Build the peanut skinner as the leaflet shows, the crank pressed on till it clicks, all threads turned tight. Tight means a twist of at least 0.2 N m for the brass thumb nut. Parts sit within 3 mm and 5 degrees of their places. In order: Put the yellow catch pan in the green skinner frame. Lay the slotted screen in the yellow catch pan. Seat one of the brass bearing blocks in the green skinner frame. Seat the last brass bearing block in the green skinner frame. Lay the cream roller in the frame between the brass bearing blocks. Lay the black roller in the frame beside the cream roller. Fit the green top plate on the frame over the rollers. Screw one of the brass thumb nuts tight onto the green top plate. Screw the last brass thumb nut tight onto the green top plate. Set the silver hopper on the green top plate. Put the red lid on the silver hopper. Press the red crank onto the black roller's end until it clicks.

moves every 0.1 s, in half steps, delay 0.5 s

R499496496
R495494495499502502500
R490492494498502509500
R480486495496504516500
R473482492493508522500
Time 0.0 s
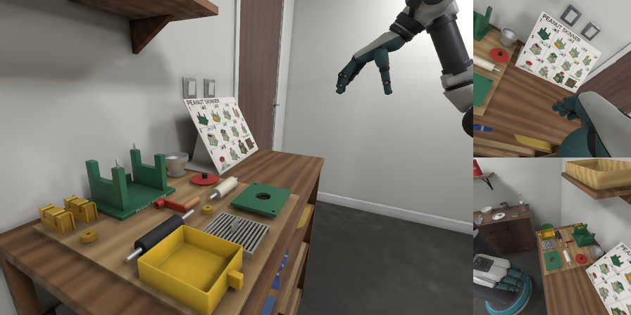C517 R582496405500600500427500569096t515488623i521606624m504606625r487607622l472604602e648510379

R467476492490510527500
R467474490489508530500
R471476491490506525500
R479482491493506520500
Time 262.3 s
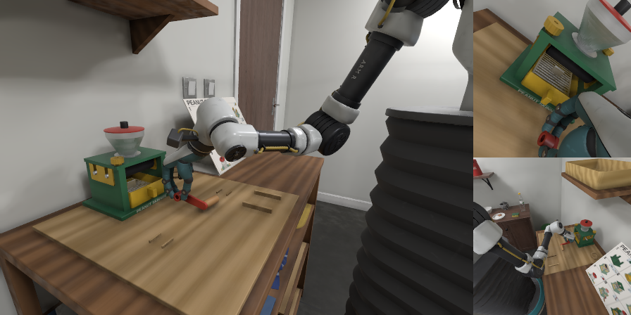C517 R463561376499600501415499552015t516531624i524560625m505562625r490543556l478541551e558525396

hold
hold
hold
R502492500t503533486i497484494m501486494
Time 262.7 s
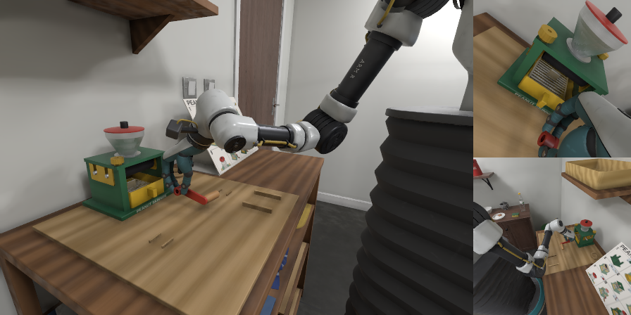C517 R463558376499600500415499552015t516531624i524560625m505562625r490543556l478541551e557524398

R502484500t502532486i497485494m501487494
R505470497500500502500t502531487i498485495
R509460496503500505500
R516446498506500509500t502530488i498486495m499488495
R521436501509500510500
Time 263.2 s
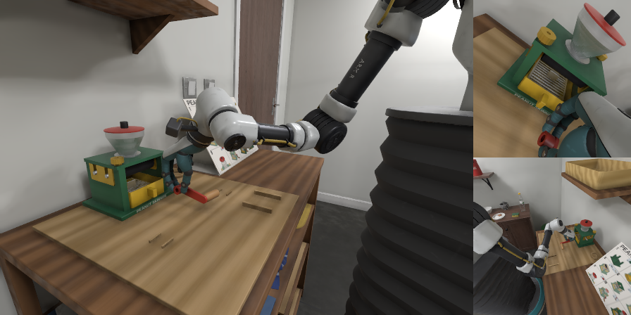C517 R463557376500600500415500552015t516531624i524560625m505562625r490543556l478541551e556524398

R521428511512500514500
R518428524515500517500
R508440541517500518500i498487495
R497454554517500520500t502529488
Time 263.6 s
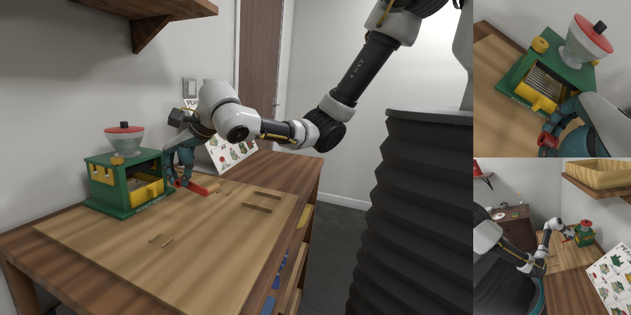C517 R464551376497600501415497552015t516531624i524560625m507562625r490543556l478541551e556523399

R482472566518500522500
R471490573518500522500
R460508572518500522500
R453522569520500522500
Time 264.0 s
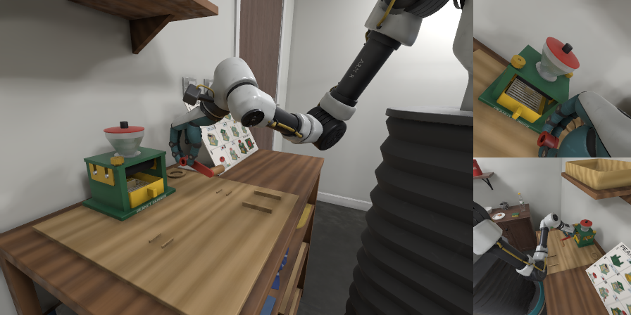C517 R467538380487599510416483551015t515531624i523560625m506562625r490543556l478541551e558523403

R451534560517500520500
R453540551517500520500
R458540539515500517500
R466536529512500514500
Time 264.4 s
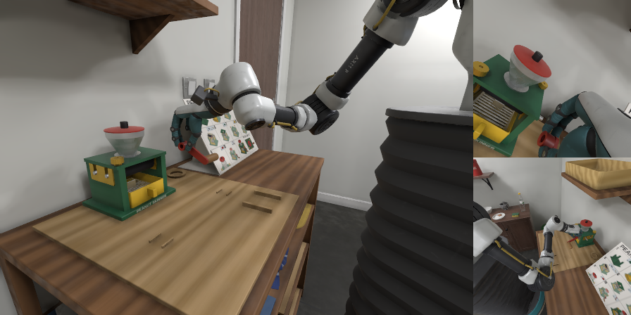C517 R462534394472593522420465548015t515531624i523560625m506562625r490543556l478541551e559515418

R476524518507500511500
R486516510504500507500
R495506503503500503500
R500500498
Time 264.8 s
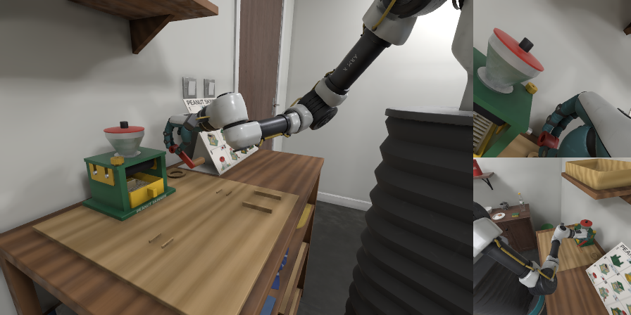C517 R452541407459585533426448543015t516531624i523560625m506562625r490543556l478541551e559512423

hold
hold
hold
R499498496498502500500t502531487i498486495
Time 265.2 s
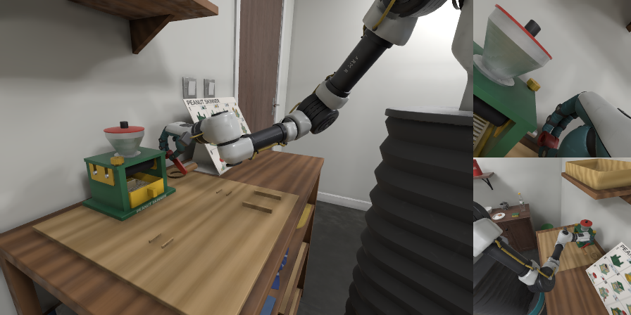C517 R447546411454581537429442540015t516531624i523560625m506562625r490543556l478541551e559514419

R499498494
R496498491499504502500
R495498489499504502500
R495496487
R497496488498500500500
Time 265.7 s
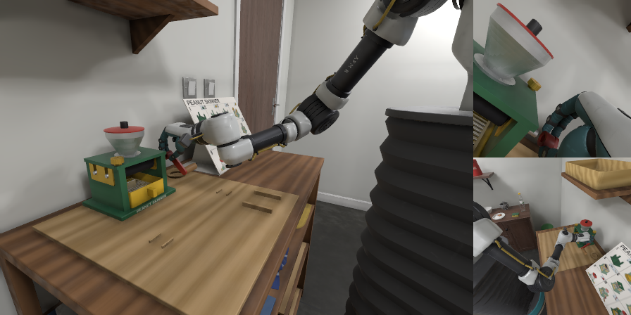C517 R447546411454581537429441540015t516531624i523560625m506562625r490543556l478541551e559514419

R498496490
R498498490496498501500
R497496488495496503500
R497496488493494504500
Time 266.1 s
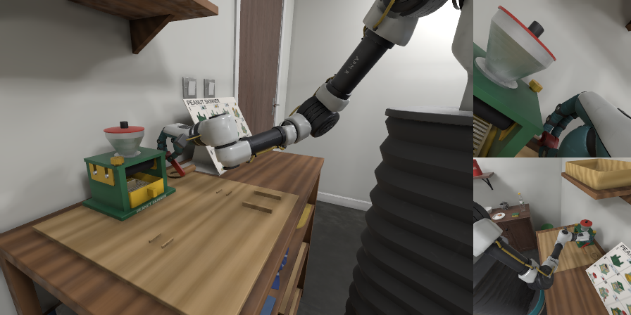C517 R446546409454581537431441543015t515531624i524560625m506562625r490543556l478541551e558516416

R496496491493494506500
R496496491493494506500
R497498488495496503500t503532486m499487494
R495496487496496501500
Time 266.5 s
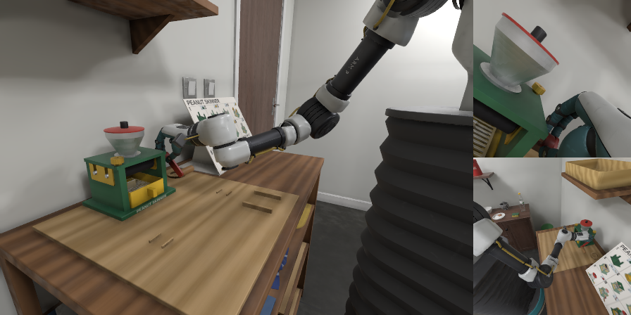C517 R445546408453581535431442543015t515531624i524560625m506562625r490543556l478541551e558517414

R495496489
R495496487
R495498489
hold
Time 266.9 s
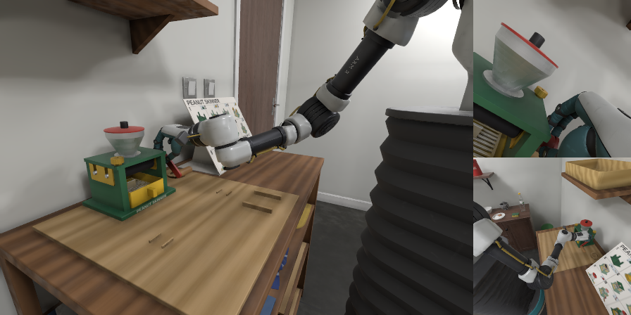C517 R444546406449581530432441543015t515531624i524560625m506562625r490543556l478541551e558516416

R498496490
hold
hold
R499498494
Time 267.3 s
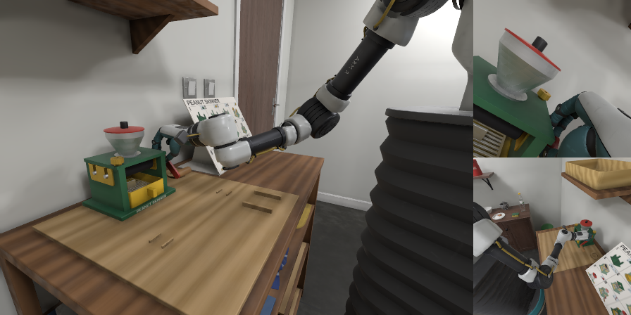C517 R443546404449581528431442543015t514531624i524560625m506562625r490543556l478541551e558517415

R499498496
R502496500
R503496503500500500500t505532487i498485494m500487495
R505496505
R506496507
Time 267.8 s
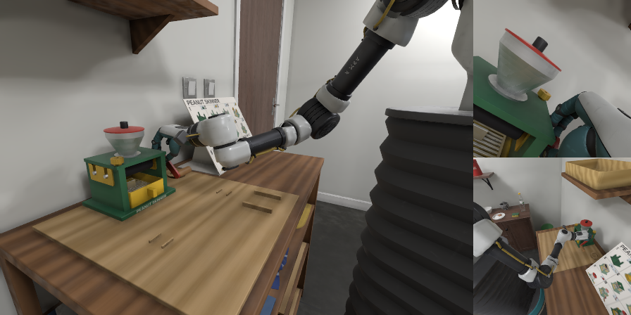C517 R443546404449581528432442544015t514531624i524560625m506562625r490543556l478541551e558517414

R506498509
R506498507
hold
hold
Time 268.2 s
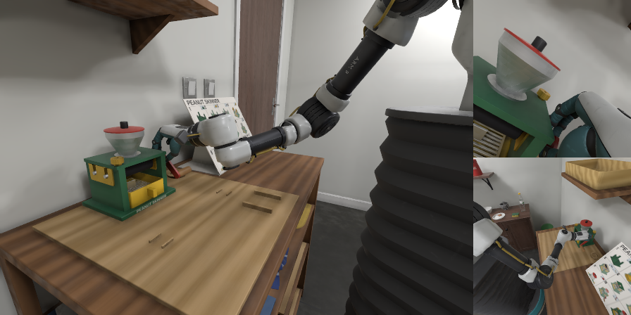C517 R444546405448581528432442543015t515531624i524560625m506562625r490543556l478541551e558516415

R501498498
R498496492
R498496492
hold
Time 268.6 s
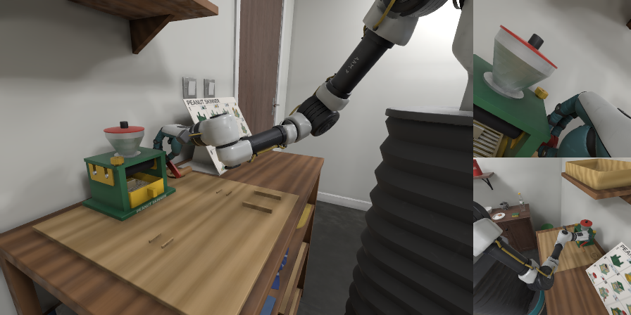C517 R444546406448581528432442543015t516531625i525560625m507562625r490543556l478541551e559515417

hold
hold
Rt503525491i497489496m499490497
Rt501509498i499496499m500497499
R501496496t500499500i500501500m500501500
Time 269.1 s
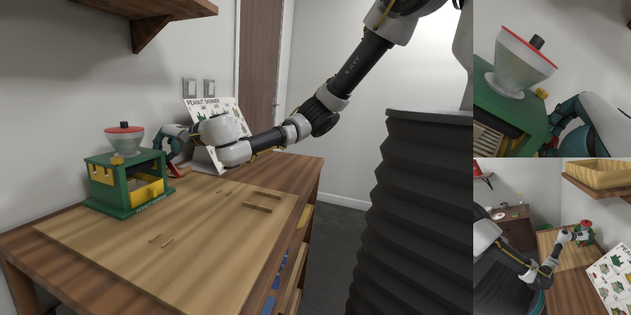C517 R444546405449581528432442544015t516531625i525560625m507562625r490543556l478541551e558516416

Rt500497500i501503500m500503500
Rt500496500i501505500m500505500
Rt500485499i500516500m500516500r500498504l500499502
Rt500488500i499513500m500517500r500499504l501498505
Rt500492500m500509500r500498507l500499504
Rt500499500m499500500
Rm500496500r500500503l500500502
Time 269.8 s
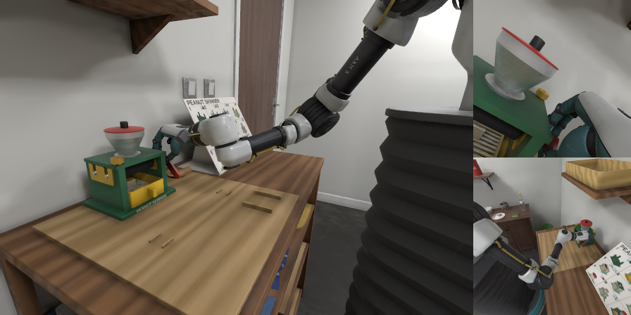C517 R444546405448581528432441544019t515529625i524562626m507564625r490543556l478541551e558516416

Rr500500502
R503494497m500499500r500500502
R503492497l501500502
R507486496r500500502
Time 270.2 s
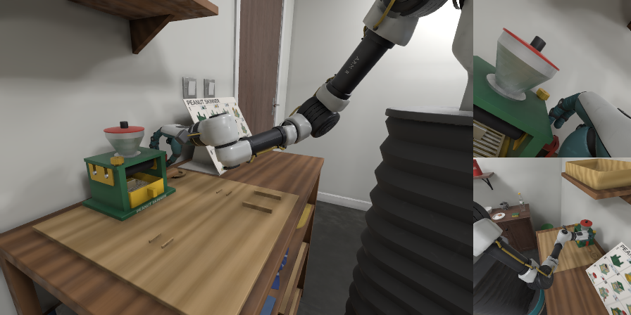C517 R444546405448581528431442544047t515516625i524576626m507580625r490541561l478540555e558516416

R511478495500500502500
R521468495503498503500l500500501
R533462498503498505500l500499501
R549458500506496509500
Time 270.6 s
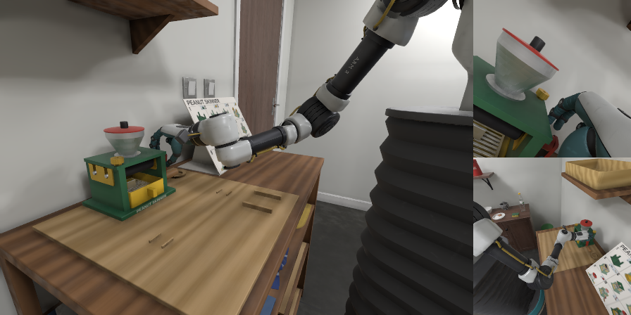C517 R444545405448581528432442544045t515517625i524576625m506576625r490540565l478540557e559516416

R563456505511494510500
R569462505513492511500
R565468506511494512500
R550478504509496510500
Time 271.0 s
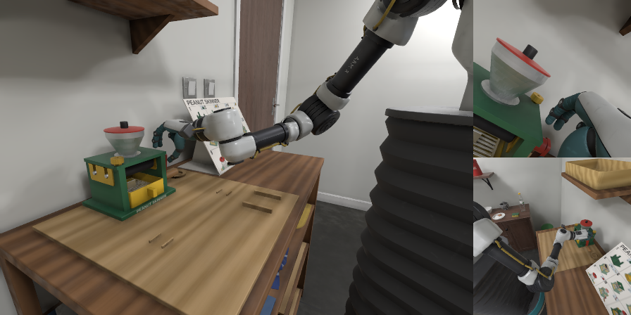C517 R447541404447580528432440543045t515517625i524576625m506577625r490540566l478540559e560515418

R533484502506496507500
R515492500503498503500
hold
hold
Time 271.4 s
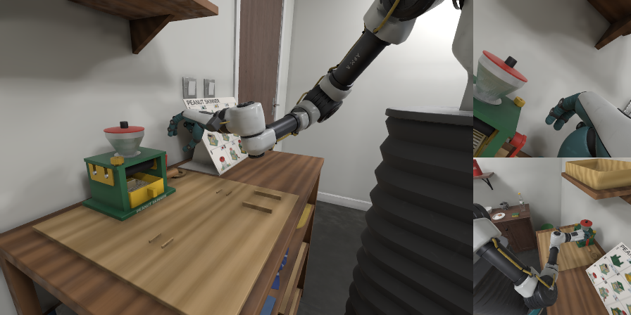C517 R459533406440574531435433535045t515517625i524576625m506577625r490540566l478539560e566507430

hold
R501498496
R496502499500500498500
R484512504499500494500
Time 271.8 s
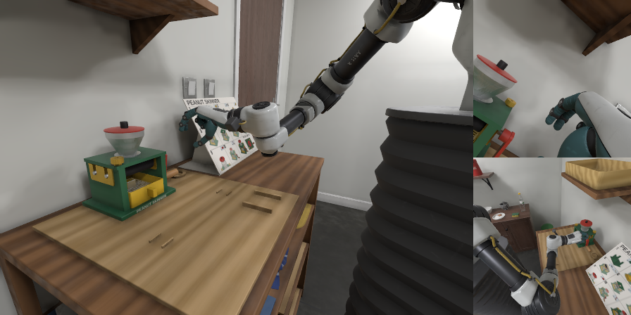C517 R465531407436570532437429532045t515517625i524576625m506577625r490540566l478539560e569500437

R468528514495500487500
R451548520488500478500
R445564526487500472500
R444576524484500471500
R455580519487500472500
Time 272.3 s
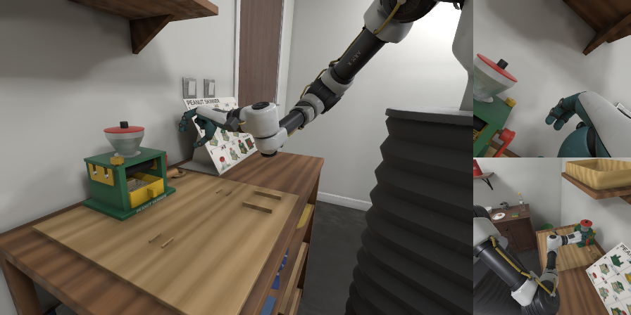C517 R465531407437571532437429532045t515517625i524576625m506577625r490540566l478539560e569501437

R468574514488500478500
R480560509492500484500
R485542506496500491500
R488528503
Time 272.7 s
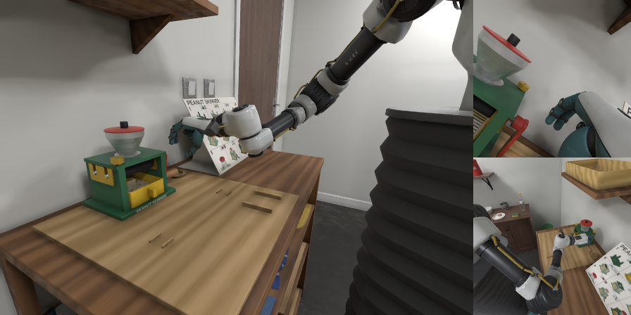C517 R456543412449582526427443537045t515517625i524576625m506577625r490540566l478539560e564502435

R490524502
R494518501
R496510501
R498504500
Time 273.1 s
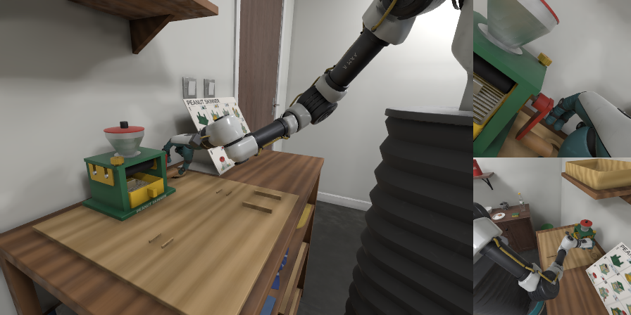C517 R449557415461590520420457541045t515517625i524576625m506577625r490540566l478539560e561508428

hold
R500498498
hold
hold
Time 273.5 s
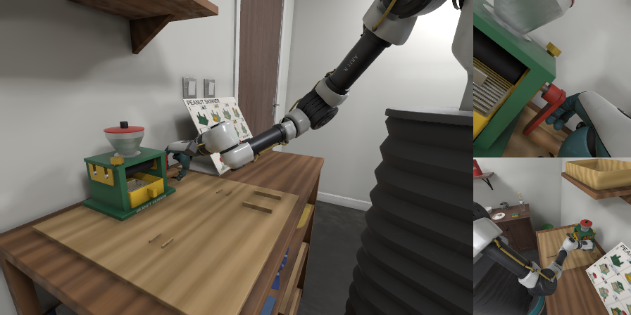C517 R448563415462590520419457541045t515517625i524576625m506577625r490540566l478539560e560511423

Rt500505500i500495500m500495500
hold
Rt500505500i500495500m500495500
Rt500505500i500495500m500495500
Rt500505500i500495500m500495500
Rt500505500i500494500m500495500
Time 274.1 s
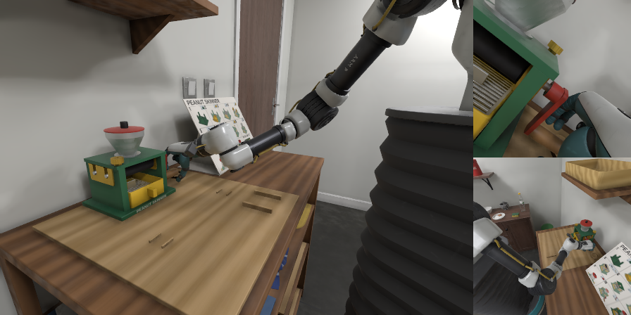C517 R447563415462590520419457541045t515517625i524576625m506577625r490540566l478539560e560512422

Rt500505500i500494500m500495500
Rt500505500i500494500m500495500
Rt500505500i500494500m500495500
Rt499500500i500499500m500495500
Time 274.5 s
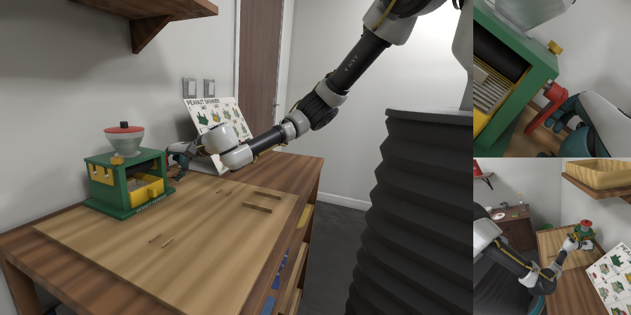C517 R447563415462590520419457541033t515522625i524570626m506570625r490540566l478539560e560512422

Rt500504499i499497499m500499499
Rt500509497i499496498m500498498r500500498l501501498
R501498498t501511497i499495498m500498498r500500497
R505498495m500497499l501501497
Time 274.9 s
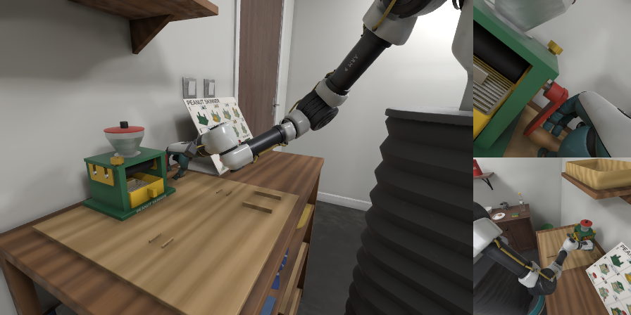C517 R447563415462590520419457541020t515528625i524563626m506564625r490540566l478539560e560512422

R509496494m500496499r500500497
R507496494r500500497l501500498
Ri499494499r500500497l500500498
hold
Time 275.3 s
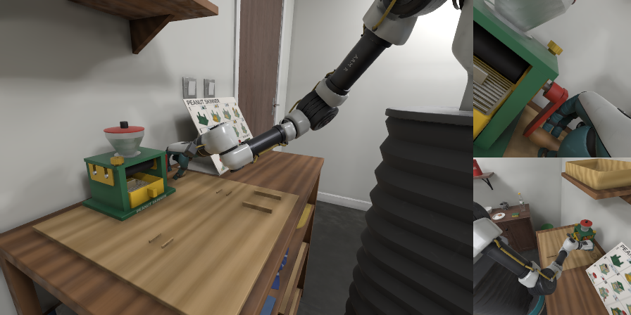C517 R447563415462590520419457541018t515529625i524562626m506563625r490540566l478539559e560512422

Rr500500497l500500498
hold
Rr500501497l500501498
hold
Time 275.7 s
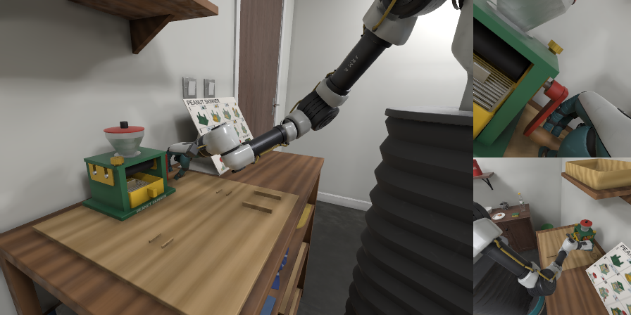C517 R448563415462590520419457541018t515530624i524562625m507563625r490540562l479540556e561512423

R501496496
Rr500501498l500501498
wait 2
Rt500504499i500497499m500498499l500500501
Rt501500500i501500500m500499500r500500501
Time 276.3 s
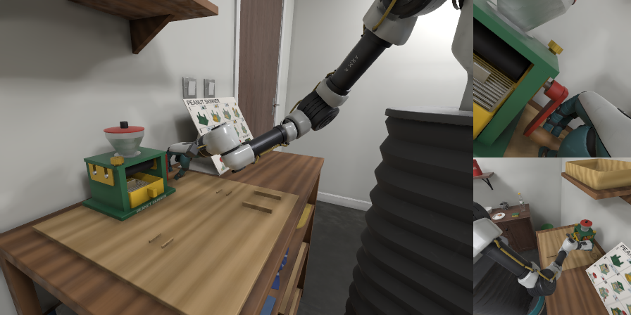C517 R448563415462590520419457541018t515530624i524562626m507563625r490541558l478541552e560512423

R501494496t500498500i500502500m500502500
Rt500496500i499504500m500505500
Rt500490500i500513500m500511500r500499502l501499502
Rt500488500i500513500m500512500r500499504l501498503
Rt500492500i500509499l501497504
Rt500497500l501498503
Rr500500502l501499503
Rr500500502
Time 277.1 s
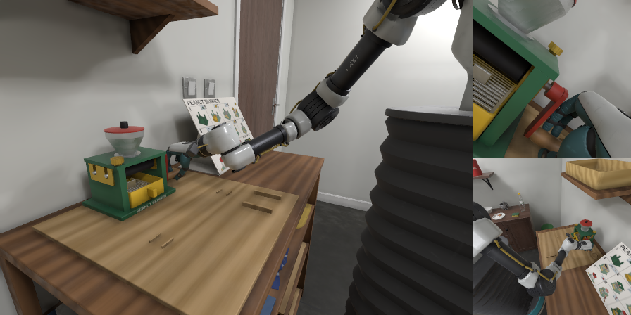C517 R448563414462590519419457541021t515528624i524564626m507564625r490542557l478542552e561512423

Rr500500502l500500502
R501494498r500500502
R503490497r500500502l500500501
R505482495r500500502l500500501
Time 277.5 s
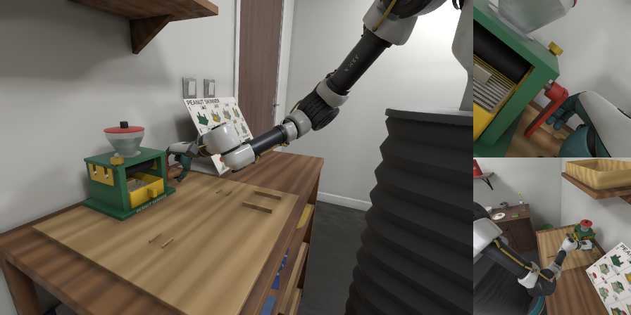C517 R448563414462590520419457541044t515517624i524577625m507577625r490541561l479539556e561512423

R511474495500500502500r500500502
R517466496501500504500
R529462499504500509500
R542458502508500515500
R557460504512500522500
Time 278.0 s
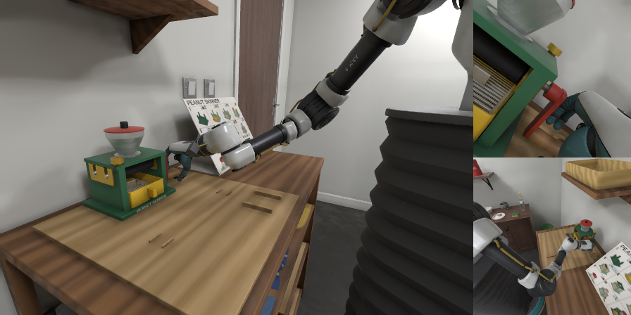C517 R449562414462590520419457541044t515517624i524577625m507577625r490540564l479538559e561512423

R565464506515500527500
R566470508515500527500
R559472506513500526500
R546478503509500520500
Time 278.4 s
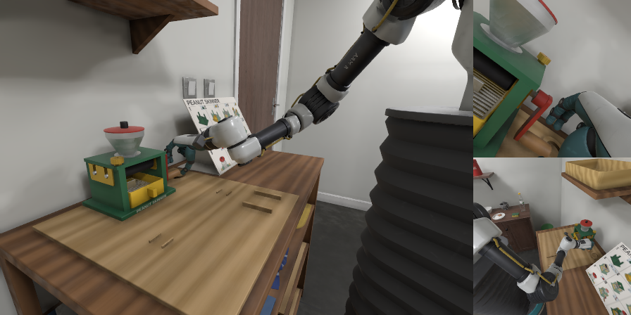C517 R453556414458588521421453540044t515517624i524577625m507577625r490540566l479538559e562508428

R533486502508500515500
R517492502
R506496499
hold
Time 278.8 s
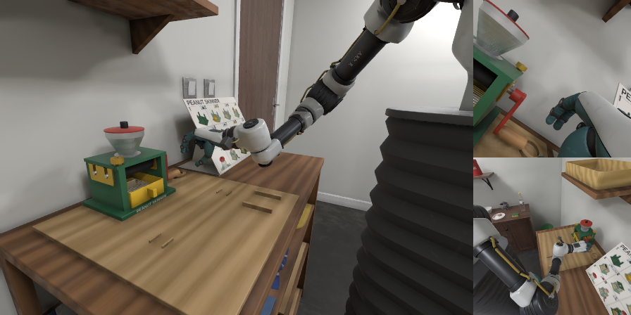C517 R465548416443577529431436535044t515517624i524577625m507577625r490540566l479538559e570502437

hold
hold
hold
hold
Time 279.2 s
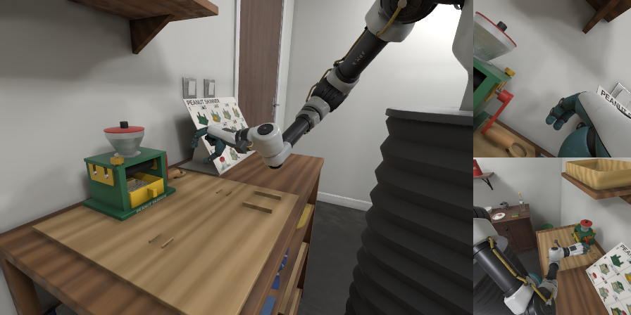C517 R471546417437571532437429532044t515517624i524577625m507577625r490540566l479538559e575499439

hold
hold
R500496498500500502500
hold
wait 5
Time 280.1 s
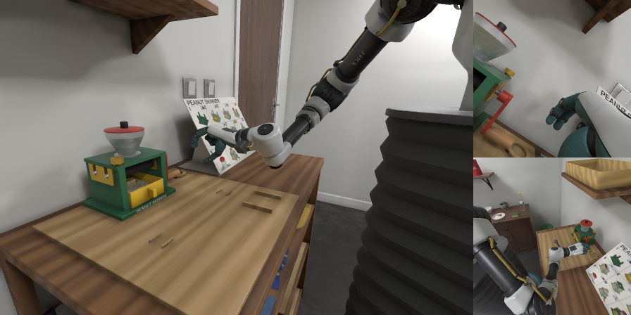C517 R471546417436570532437429532044t515517624i524577625m507577625r490540566l479538559e575499439

hold
hold
hold
hold
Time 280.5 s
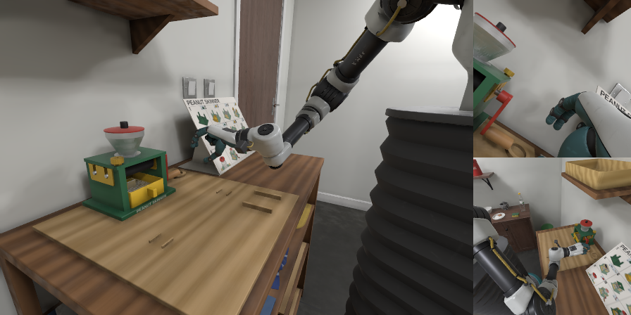C517 R471546417436570532438429532044t515517624i524577625m507577625r490540566l479538559e575499439

hold
hold
hold
hold
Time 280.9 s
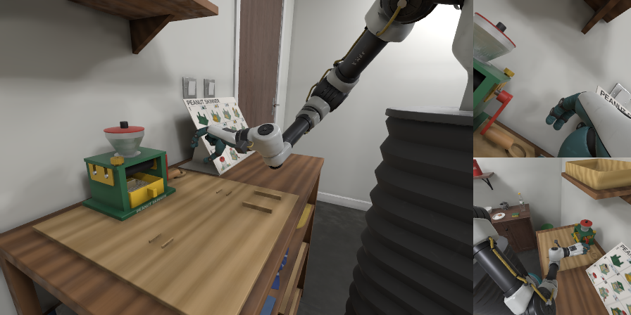C517 R471546417436570532438429532044t515517624i524577625m507577625r490540566l479538559e575499439

done
